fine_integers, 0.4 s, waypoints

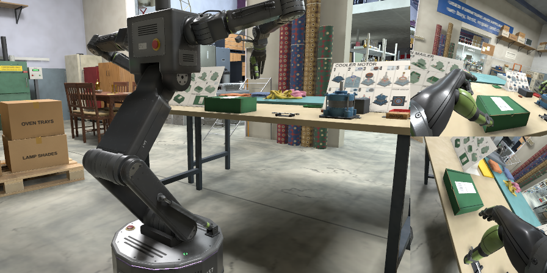R 424 -204 973, 0 -4 -100, 76 65 -2, 96, tips 15 -12 123, 21 106 124, 4 106 125, -13 107 122, -28 104 102. L 397 240 977, 39 -83 -40, -84 -15 -52, 71, tips 15 11 123, 15 -105 124, 7 -44 74, -10 -40 66, -21 -39 59. Base. Camera -943 -1033 968, 75 63 -18, 64 -77 -1
42396,-20415,97334,13065,28359,-559,9600,1484,-1234,12285,2143,10567,12401,406,10637,12520,-1259,10686,12174,-2818,10426,10230,39665,23961,97698,15668,-18332,15236,7096,1544,1125,12302,1542,-10532,12384,654,-4412,7383,-969,-4043,6615,-2116,-3891,5946,0,0,0

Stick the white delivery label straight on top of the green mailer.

42410,-20416,97321,13065,28363,-565,9600,1489,-1204,12329,2097,10680,12416,409,10620,12523,-1253,10733,12196,-2853,10419,10214,39356,24257,97773,15628,-18323,15228,7224,1577,1236,12276,1548,-10566,12393,651,-4411,7391,-971,-4022,6548,-2097,-3882,5948,-4,-9,0
